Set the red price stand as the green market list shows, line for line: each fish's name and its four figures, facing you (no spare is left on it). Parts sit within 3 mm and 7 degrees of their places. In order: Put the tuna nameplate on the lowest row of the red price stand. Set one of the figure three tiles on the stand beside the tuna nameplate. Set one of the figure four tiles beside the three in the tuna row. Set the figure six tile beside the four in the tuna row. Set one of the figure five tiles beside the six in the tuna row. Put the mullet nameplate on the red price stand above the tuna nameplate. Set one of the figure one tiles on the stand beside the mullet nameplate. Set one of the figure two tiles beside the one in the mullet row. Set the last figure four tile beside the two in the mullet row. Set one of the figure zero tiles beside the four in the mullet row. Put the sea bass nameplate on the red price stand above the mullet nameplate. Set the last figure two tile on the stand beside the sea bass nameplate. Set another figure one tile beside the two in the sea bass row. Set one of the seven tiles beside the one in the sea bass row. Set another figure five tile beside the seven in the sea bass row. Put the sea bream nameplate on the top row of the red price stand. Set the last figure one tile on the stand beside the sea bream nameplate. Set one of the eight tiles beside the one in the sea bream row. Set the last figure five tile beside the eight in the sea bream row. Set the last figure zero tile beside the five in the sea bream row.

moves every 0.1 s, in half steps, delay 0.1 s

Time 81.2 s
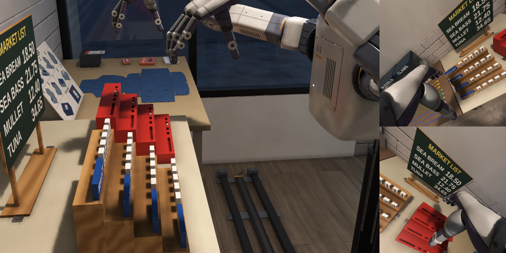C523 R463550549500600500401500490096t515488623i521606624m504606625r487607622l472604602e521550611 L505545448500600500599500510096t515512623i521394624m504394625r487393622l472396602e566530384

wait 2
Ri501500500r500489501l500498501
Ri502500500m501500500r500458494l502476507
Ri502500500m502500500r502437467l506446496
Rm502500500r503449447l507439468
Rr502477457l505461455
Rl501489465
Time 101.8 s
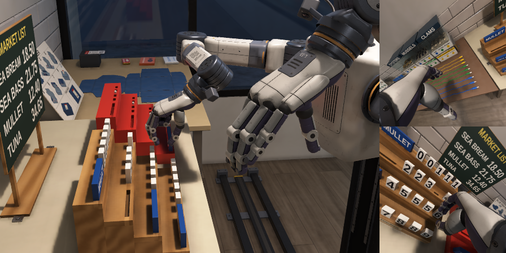C523 R480616504482598498402482491022t515528624i523565625m506565625r490541565l479539559e500575594 L525560376500600500595500531096t515512623i521394624m504394625r487393622l472396602e614561376

R488488361
R489494366500500503500
R489504376
R492526406
R494546442498500501500
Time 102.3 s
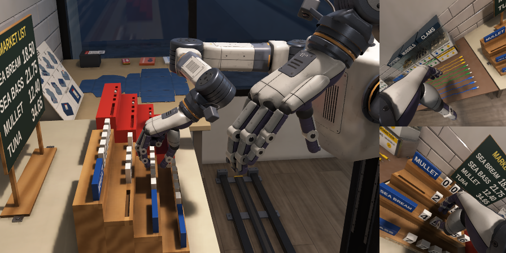C523 R477615471480598499402480491022t515528624i523565625m506565625r490541565l479539559e495573559 L525560376500600500595500531096t515512623i521394624m504394625r487393622l472396602e614561376

R496550475
R498538494
R500520500
hold
hold
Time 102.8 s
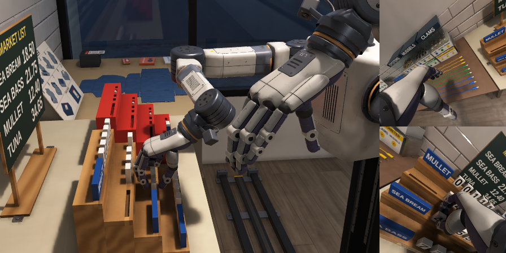C523 R476624465480598498403479491022t515528624i523565625m506565625r490541565l479539559e496577551 L525560376500600500595500531096t515512623i521394624m504394625r487393622l472396602e614561376

hold
hold
Rt500505500i500496500m500495500
hold
Ri500496500m500495500
R500500500499500498500t500504500i500496500m500495500
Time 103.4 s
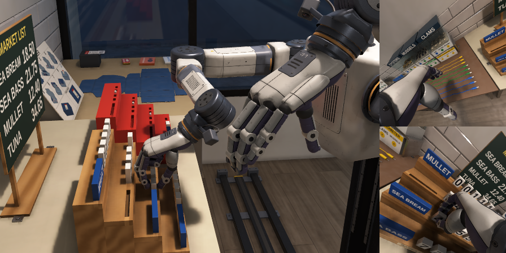C523 R477624465480598498403479491014t515532624i523561625m506561625r490541565l479539559e496577551 L525560376500600500595500531096t515512623i521394624m504394625r487393622l472396602e614561376

Rt500504500i500496500m500495500
R500498500500500497500t500504500i500496500m500495500
R500480500t500501500i500499500m500499500
R498454501t501507498i500498499m500497498l500500499
R500418510t501513496i499496498m499495497r500500497l500500498e500460510
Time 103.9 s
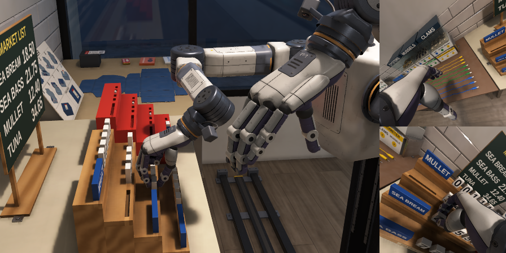C523 R477622465481598498402481491010t515533625i524558626m506558626r490541565l479539559e496577551 L525560376500600500595500531096t515512623i521394624m504394625r487393622l472396602e614561376

R500394527t501516494i499494497m499493496l501500497e499450526
R502406566i499494498r500500497e496458561
R501438604i499493498m500493497r500500497l501501497
R501476627500500497500
R501496637r500500497l500500498
